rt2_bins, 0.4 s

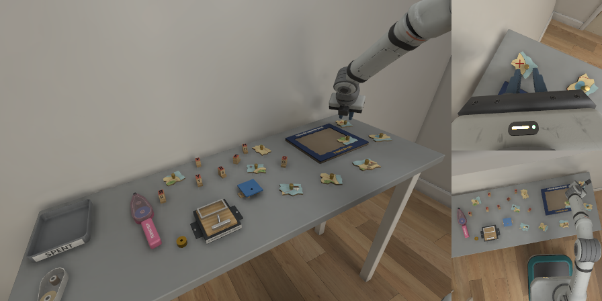R 767 -138 54, 38 -47 -80, -78 -63 1, 24. Camera 84 527 465, 83 -19 -53, -28 -96 -9

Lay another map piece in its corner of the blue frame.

0 130 127 124 128 128 128 200
